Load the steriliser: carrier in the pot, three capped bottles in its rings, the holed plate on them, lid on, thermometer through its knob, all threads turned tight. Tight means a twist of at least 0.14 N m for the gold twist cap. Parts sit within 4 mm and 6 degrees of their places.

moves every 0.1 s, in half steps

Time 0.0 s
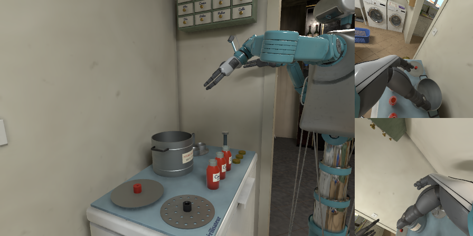C512 R609490561421512440441509580096t515488623i521606624m504606625e706540583 L537510490438555557542462582096t515512623i521394624m504394625e575486415

hold
B498505500
B493517500
B487531500
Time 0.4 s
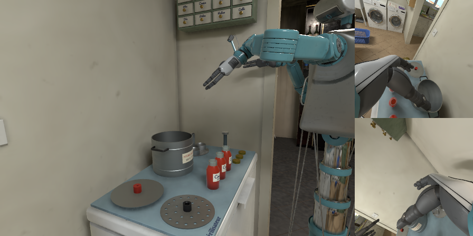C512 R608490558421511440441509580096t515488623i521606624m504606625e705540580 L535509487438555556542463583096t515512623i521394624m504394625e574486412

B483541501
B483543501
B486535500
B491521500
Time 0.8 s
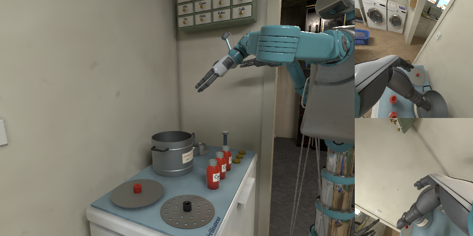C512 R597490539421512440440509580096t515488623i521606624m504606625e696540564 L525510468438555557542462582096t515512623i521394624m504394625e565486395

B498506502
B502500508
B505501517
B506506526
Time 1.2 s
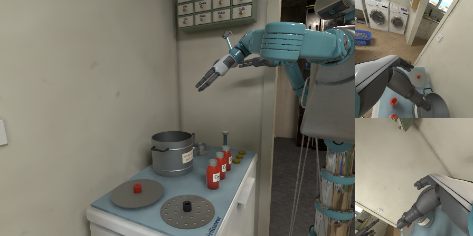C512 R595490538423511437438509578096t515488623i521606624m504606625e692540563 L525509464436555554539462584096t515512623i521394624m504394625e565486391

B508509536
B509511544
B511513552
B512514559
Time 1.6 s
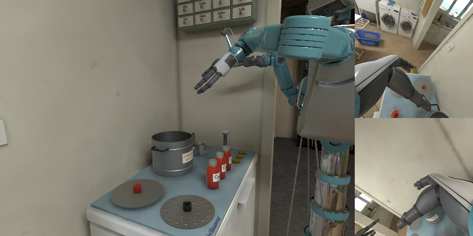C512 R579490525433512427427509568096t515488623i521606624m504606625e674540564 L521509442429555545527462589096t515512623i521394624m504394625e571486377

B513515565
B514517570
B515518574
B516519577
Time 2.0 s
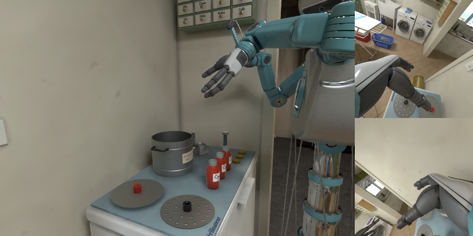C512 R560490502451512414414509550096t515488623i521606624m504606625e644540561 L521510408421555528507462592096t515512623i521394624m504394625e583486357

B516519579
B516519580
B516519579
B515519577
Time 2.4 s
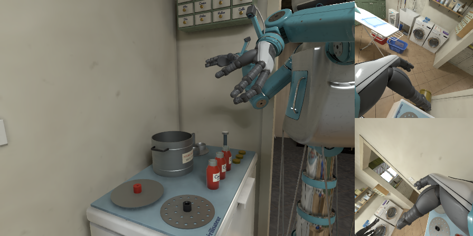C512 R545490472473512404404509528096t515488623i521606624m504606625e613540550 L530510372417555508484462591096t515512623i521394624m504394625e603486337

B515518575
B514517571
B513516566
B512514559
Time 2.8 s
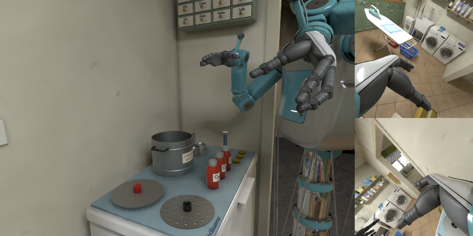C512 R538490444494512401401509507096t515488623i521606624m504606625e587540533 L545510342417555490465462586096t515512623i521394624m504394625e625486323

B511512553
B510511545
B508509537
B506506528
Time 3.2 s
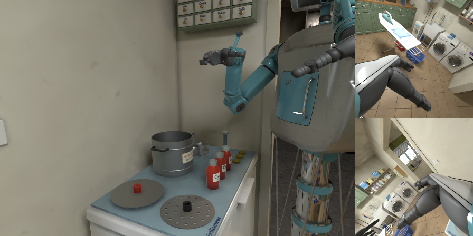C512 R537490425507512401401509494096t515488623i521606624m504606625e573540520 L557510326419555479454462580096t515512623i521394624m504394625e640486317

B504504519
B502502509
hold
hold
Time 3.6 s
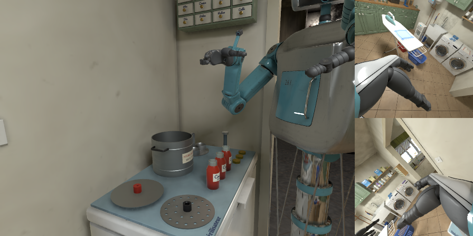C512 R537490422509512401401509492096t515488623i521606624m504606625e569540516 L560510324419555477452462579096t515512623i521394624m504394625e644486316

hold
Re514514477
Re528526454
Re535530442
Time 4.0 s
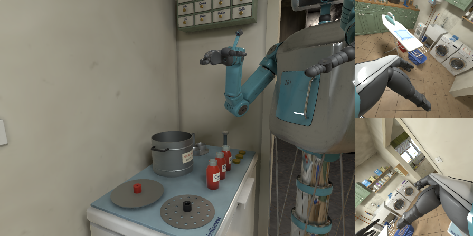C512 R537490423510512401401509491096t515488623i521606624m504606625e572543512 L560510324419555477452462579096t515512623i521394624m504394625e643486316

Re533524444
Re524514462
hold
hold
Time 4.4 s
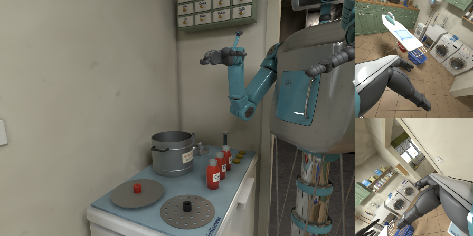C512 R537490423509512401401509492096t515488623i521606624m504606625e577546504 L560510324419555477452462579096t515512623i521394624m504394625e643486316

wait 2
L500502500
L499508502504502499500
L498516507510502497500
L498526513517504495500
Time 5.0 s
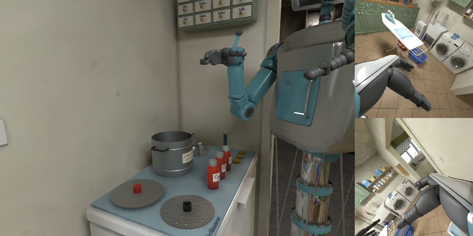C512 R537490423509512401401509492096t515488623i521606624m504606625e577546504 L559511324420556480452460578096t515512623i521394624m504394625e644486316

L497534520523504493500
L495542526529506493500
L495548533534506494500
L494554542541508492500
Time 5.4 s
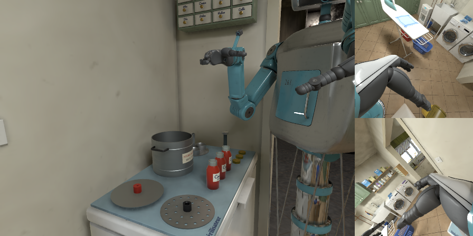C512 R537490423509512401401509492096t515488623i521606624m504606625e577546504 L559520330422562495453447571096t515512623i521394624m504394625e644489317

L495556552548508492500
L494554564555508494500e503538503
L493550575561506496500e502546506
L492542584568506496500
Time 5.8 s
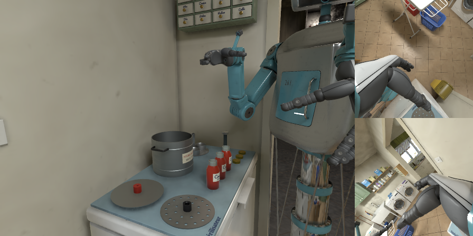C512 R537490423509512401401509492096t515488623i521606624m504606625e577546504 L557532344425562523453426548096t515512623i521394624m504394625e645496317

L488528591574504497500e500540506
L485514596579502499500e498542509
L481496596584498500500e497546511
L473480592590492500500e496550514
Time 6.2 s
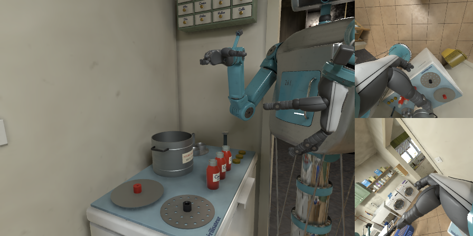C512 R537490423509512401401509492096t515488623i521606624m504606625e577546504 L554534365426541554453412501096t515512623i521394624m504394625e644505319

L466462583594488501500e494550516
L459446566596482501500e493552519
L451434546599476497500e491552519
L442432523601472495500e488554522
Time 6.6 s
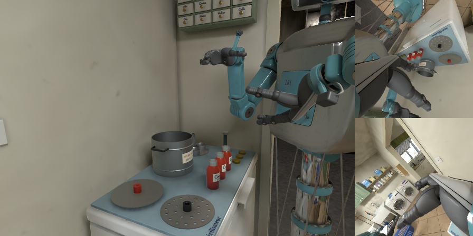C512 R537490423509512401401509492096t515488623i521606624m504606625e577546504 L546522380418501558457434439096t515512623i521394624m504394625e642515323

L433436499602468491500e487554525
L426446476602464484500e484552530
L422464454600462478500e483552532
L419490439598460471500e481552533
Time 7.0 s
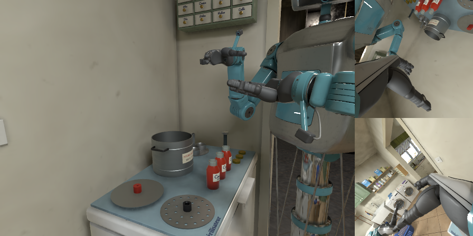C512 R537490423509512401401509492096t515488623i521606624m504606625e577546504 L530510375406479526474498403096t515512623i521394624m504394625e639526328

L419520432595462463500e479550535
L420552434594464457500e476548538
L425582443591468450500e474544539
L434608461587472443500e475542541
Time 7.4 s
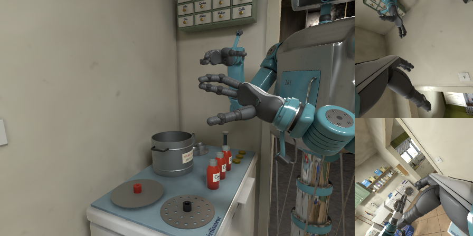C512 R537490423509512401401509492096t515488623i521606624m504606625e577546504 L513520360400504492508563423096t515512623i521394624m504394625e633535336

L443626484584478437500e473540542
L455642511581486434500e471536544
L468648541576494433500e471534544
L482644566572500435500e471530544
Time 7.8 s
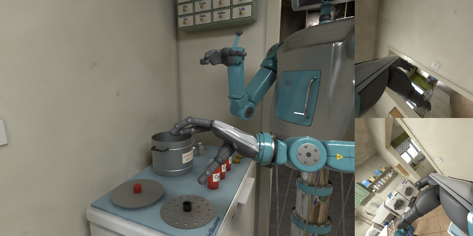C512 R537490423509512401401509492096t515488623i521606624m504606625e577546504 L504551362415553499550581471096t515512623i521394624m504394625e627543344

L496632591568506436500e471528544
L510616610565514437500e471522544
L520598623561518440500e473520542
L529578631559522445500e472516540
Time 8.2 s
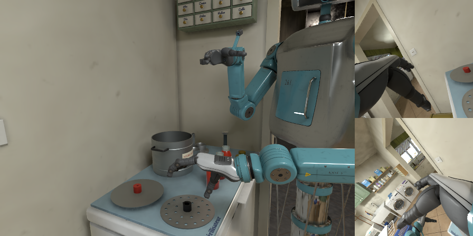C512 R537490423509512401401509492096t515488623i521606624m504606625e577546504 L506577385447577536582557499096t515512623i521394624m504394625e621548353

L535558631556524450500e474514537
L540538628553526453500e475512537
L543522623548528458500e477510534
L544506614544528464500e478506532
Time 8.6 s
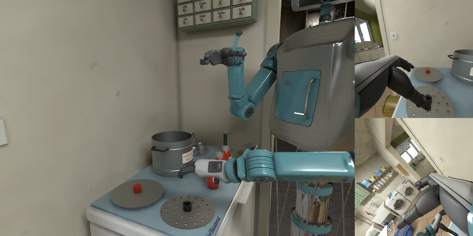C512 R537490423509512401401509492096t515488623i521606624m504606625e577546504 L516586414483568572597526498096t515512623i521394624m504394625e616551361

L543494602541526469500e481504529
L541486590538524472500e483504526
L538482578534522475500e485504525
L534478565530520481500e486502523
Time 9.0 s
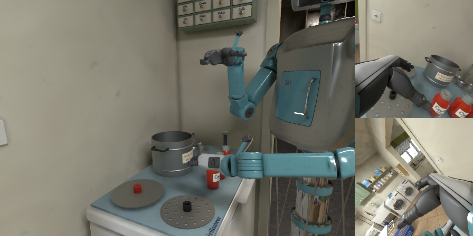C512 R537490423509512401401509492096t515488623i521606624m504606625e577546504 L526583434510546588599507485096t515512623i521394624m504394625e612552367

L529478554525518484500e487502519
L523480541519514488500e490502516
L517484530516512491500e491502513
L513488521513508494500e494500508
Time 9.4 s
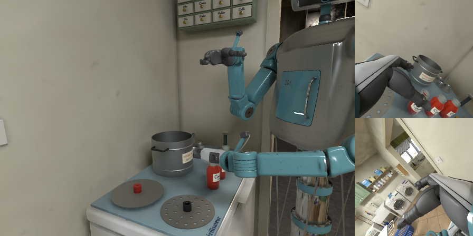C512 R537490423509512401401509492096t515488623i521606624m504606625e577546504 L532578444523531592597501475096t515512623i521394624m504394625e610552371

L508492512507504496500e497500505
L504496505
hold
hold
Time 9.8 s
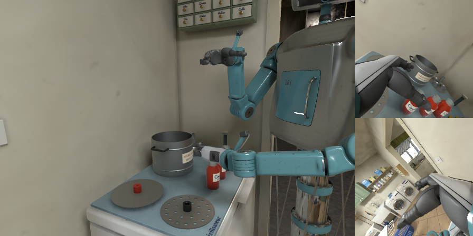C512 R537490423509512401401509492096t515488623i521606624m504606625e577546504 L533576445526527593596500473096t515512623i521394624m504394625e610552371

hold
hold
L499500498
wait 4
Ri501500500
Ri502500500m501500500
Rm502500500
Rm502500500
Ri501500500
hold
hold
hold
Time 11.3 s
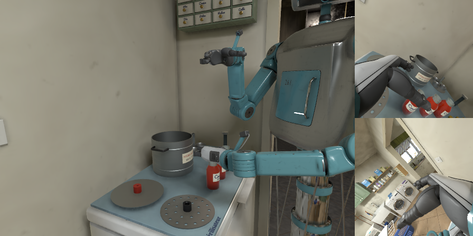C512 R537490423509512401401509492096t515488623i524605624m506606625e577546504 L533576445526528593596500473096t515512623i521394624m504394625e610552371

R497510524506496505500t500504501i500492501m500495500e486492550 L500516500t500496501i500504501m500504500
R495520552511492509500t500510501i500487501m500489500e476484603 L500530500t500493502m500503500
R490532584517486514500t500511501i500486501m500488500e486480636 L500524500t500499500i500501500m500502500
R488540606522482517500t500513500i500489500m500488500 L501508502500502500500t500499500i500501500m500502500
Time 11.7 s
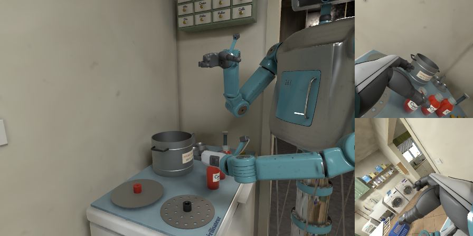C512 R536495432514520403401504487083t515497624i524593626m506597625e574544521 L533580445526527593596500473095t515507624i521398625m504397625e610553373

R488546614524482518500t500512500i500489500m500488500 Lt500501500
R489548616527480519500t500512500i500489500m500488500 L500500500
R487548617527480519500t500506500i500496500m500489500
R487548619527480519500t500505500i500496500m500495500e548464598
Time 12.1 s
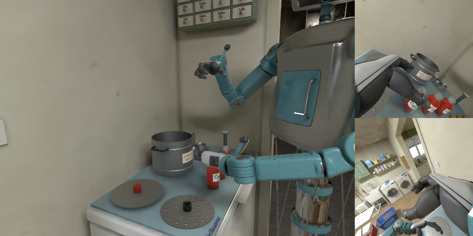C512 R534505457522539411404494473057t515510624i524581626m506583625e581537549 L533581445526527593596500472095t515509624i521399625m504398625e609552373

R489550616525480520500t500504500m500497500e550468577
R489548616525480520500t500504500e546470563
R489548616527480519500t500505500i500497500m500496500e540472551
R489550616527478521500t500501500i500500499m500499500
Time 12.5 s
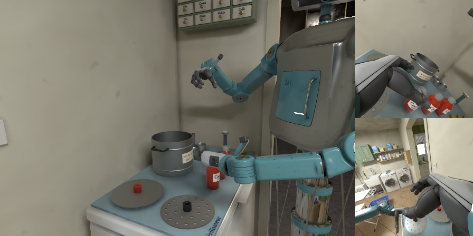C512 R531516482527558423410487459050t515514624i524579626m506579625e591531563 L533581445526527593596500472095t515508624i521399625m504398625e609552373

R490550614527478521500
R490550614527480519500i500501500
R491550616527480519500
R489550616527480521500
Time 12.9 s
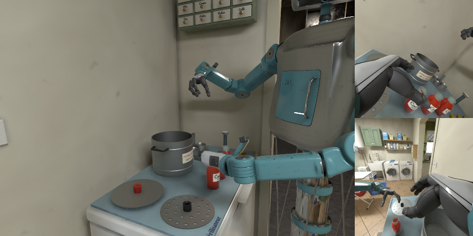C512 R529527507527575439419483443050t515514624i524579625m506579625e597526570 L533581445526527593596500472095t515508624i521399625m504398625e609552373

R489550616529480521500
R491550616529480519500
R491552616529480519500
R490552614527480521500
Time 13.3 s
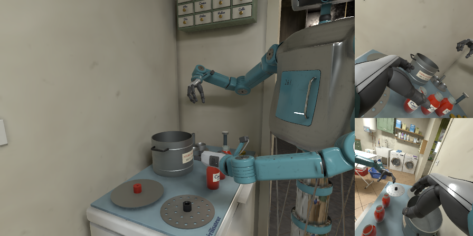C512 R527538532522588459431485430050t515514624i524579625m506579625e598522573 L533581445526527593596500472095t515508624i521399625m504398625e609552373

R490552614527480521500e498472515
R491552616529480519500e496470514
R491552617529480519500
R493552615527480521500
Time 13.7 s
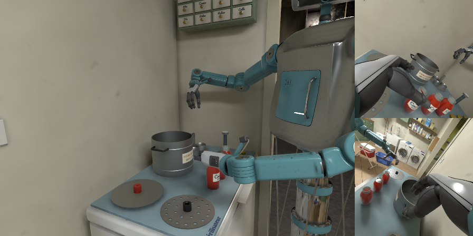C512 R525549557514597479443490418050t515514624i524579625m506579625e597516576 L533581445526527593596500472095t515508624i521399625m504398625e609552373

R491552611527480521500
R493548602526482517500
R493538581521486515500
R494526558516490510500
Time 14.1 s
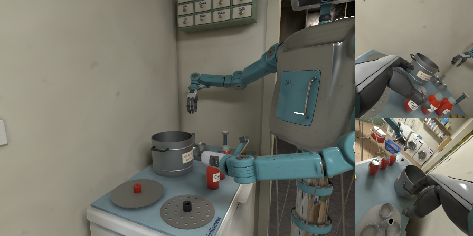C512 R523559579502600495455497411050t515514624i524579625m506579625e593514575 L533581445526527593596500472095t515508624i521399625m504398625e609552373

R497514530510494505500
hold
hold
hold
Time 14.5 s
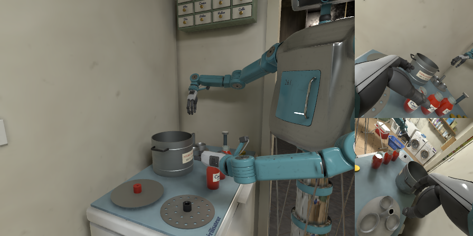C512 R523561583500600500457500410050t515514624i524579625m506579625e592513575 L533581445526527593596500472095t515508624i521399625m504398625e609552373

hold
hold
R498500499
hold
R498500499
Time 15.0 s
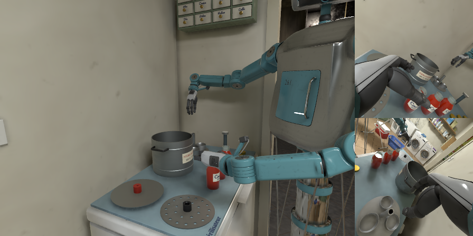C512 R522560583500600500457500410050t515514624i524579625m506579625e591513575 L533581445526527593596500472095t515508624i521399625m504398625e609552373

hold
hold
hold
R500504500 L500504500
R500516500e499520498 L500514500e505522511
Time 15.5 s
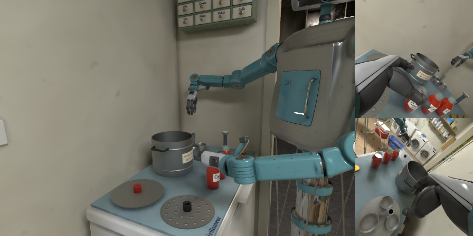C512 R522561583500600500457500410050t515514624i524579625m506579625e591513575 L533581445526527592596501472095t515508624i521399625m504398625e609552373

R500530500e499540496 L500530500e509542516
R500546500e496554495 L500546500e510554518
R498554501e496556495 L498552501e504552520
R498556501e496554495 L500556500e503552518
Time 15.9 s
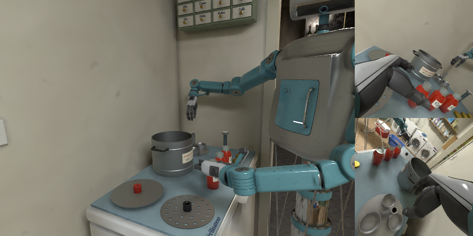C512 R522571583500600500457500410050t515514624i524579625m506579625e591523574 L533591445526527593596500472095t515508624i521399625m504398625e611562377

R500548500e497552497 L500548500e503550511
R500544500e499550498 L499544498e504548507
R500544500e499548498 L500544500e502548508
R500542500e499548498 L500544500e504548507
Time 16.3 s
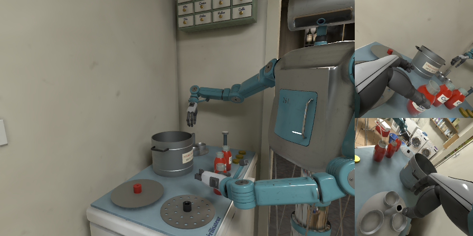C512 R522581583500600500457500410050t515514624i524579625m506579625e590534573 L533601445526527593596500473095t515508624i521399625m504398625e611572380

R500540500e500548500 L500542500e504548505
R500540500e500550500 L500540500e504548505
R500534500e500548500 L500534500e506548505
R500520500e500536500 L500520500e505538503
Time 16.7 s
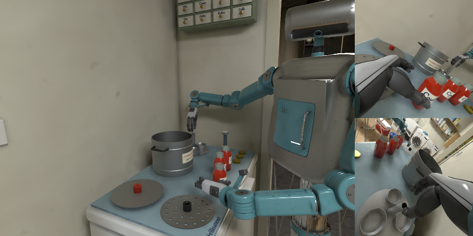C512 R522589583500600500457500410050t515514624i524579625m506579625e590544573 L533609445526527592596500472095t515508624i521399625m504398625e612583381

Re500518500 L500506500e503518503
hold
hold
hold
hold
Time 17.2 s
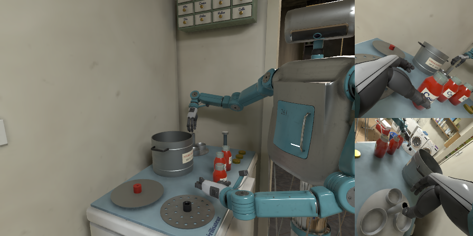C512 R522589583500600500457500410050t515514624i524579625m506579625e590546573 L533609445526527593596500472095t515508624i521399625m504398625e612585381

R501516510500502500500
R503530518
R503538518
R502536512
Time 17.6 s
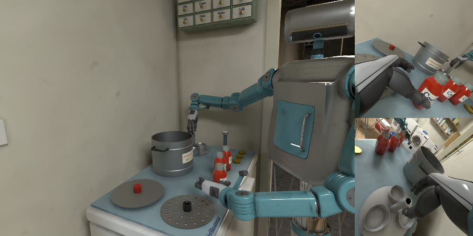C512 R523594586500600500456500410050t515514624i524579625m506579625e589547572 L533609445526527593596500472095t515508624i521399625m504398625e612585381

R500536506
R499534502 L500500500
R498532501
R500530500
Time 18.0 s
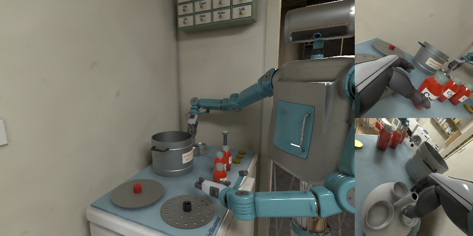C512 R523601587500600500456500410050t515514624i524579625m506579625e587548571 L533609445526527593596500472095t515508624i521399625m504398625e612585381

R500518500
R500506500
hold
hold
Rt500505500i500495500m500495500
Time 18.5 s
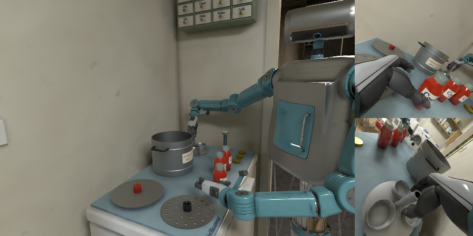C512 R523603587500600500456500410050t515514624i524579625m506579625e586548570 L533609445526527593596500472095t515508624i521399625m504398625e612585381

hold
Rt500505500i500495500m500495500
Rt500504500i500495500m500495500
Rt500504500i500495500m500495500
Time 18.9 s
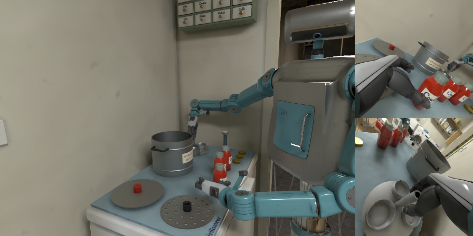C512 R523603587500600500456500410038t515520624i524572625m506572625e586548570 L533609445526527593596500472095t515508624i521399625m504398625e612585381

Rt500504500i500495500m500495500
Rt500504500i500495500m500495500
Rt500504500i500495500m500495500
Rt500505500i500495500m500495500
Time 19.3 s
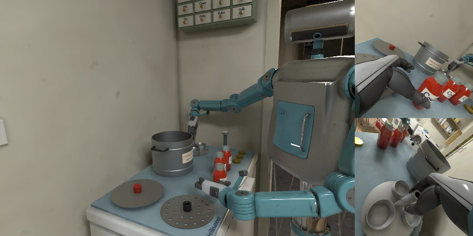C512 R523603586500600500456500410027t516524625i524567626m506566625e586548570 L533609445526527593596500472095t515508624i521399625m504398625e612585381

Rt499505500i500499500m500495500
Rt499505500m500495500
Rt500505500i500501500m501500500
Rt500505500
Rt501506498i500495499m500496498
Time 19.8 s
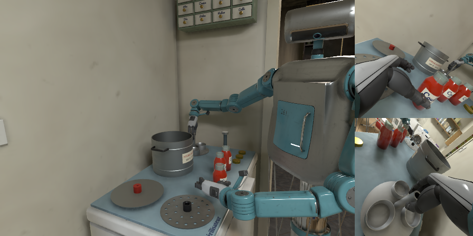C512 R523603587500600500456500410021t515530625i524567626m507565626e586548570 L533609445526527593596500472095t515508624i521399625m504398625e612585381

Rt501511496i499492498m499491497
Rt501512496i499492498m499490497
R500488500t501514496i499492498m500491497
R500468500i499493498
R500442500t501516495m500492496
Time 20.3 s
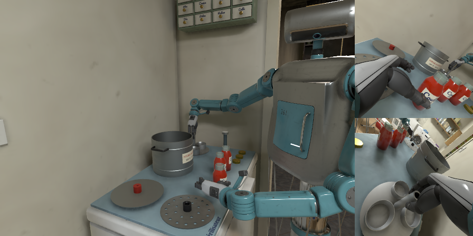C512 R523601587500600500456500410018t515530624i524564625m506562626e587548571 L533609445526527592596500472095t515508624i521399625m504398625e612585381

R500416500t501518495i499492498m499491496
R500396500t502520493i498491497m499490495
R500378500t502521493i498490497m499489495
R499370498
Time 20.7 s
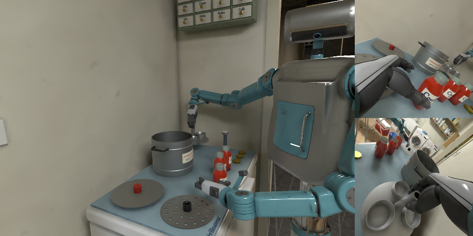C512 R522581587500600500456500410018t516530624i524564625m506562625e589542574 L533609445526527593596500472095t515508624i521399625m504398625e612585381

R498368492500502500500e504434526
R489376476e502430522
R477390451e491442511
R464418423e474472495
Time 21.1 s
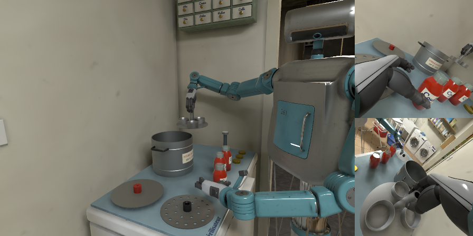C512 R520555582500600501456501410017t516530624i524564625m505562625e588529578 L533609445526527592596500472095t515508624i521399625m504398625e612585381

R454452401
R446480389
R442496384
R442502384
